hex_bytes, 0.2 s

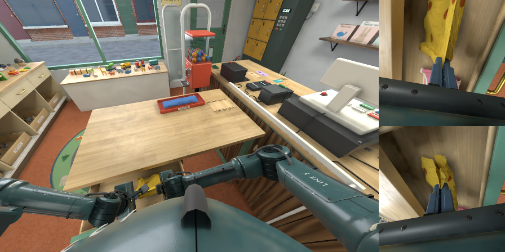R -113 585 222, -34 87 36, 27 45 -85, 3. L -226 585 184, 0 89 46, 27 44 -86, 3. Base. Head 2 44. Camera 1368, 0 69 72, 100 0 0

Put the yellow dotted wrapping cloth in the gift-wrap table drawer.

80686C81A7937F981EF668038698237877F17F9F8D800800800800800
